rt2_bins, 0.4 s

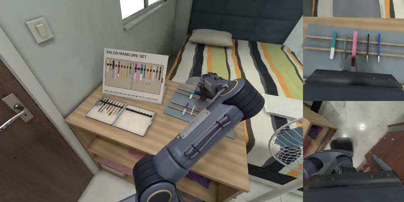R 241 -260 322, 0 0 -100, 0 -100 0, 110. L 552 548 49, 33 29 -90, 65 -76 0, 11. Base. Head 67 44. Camera 4 76 660, 28 66 -70, 92 -39 0

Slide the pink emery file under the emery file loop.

0 128 128 128 128 128 128 0 62 134 135 128 128 130 255 128 128 128 128 128
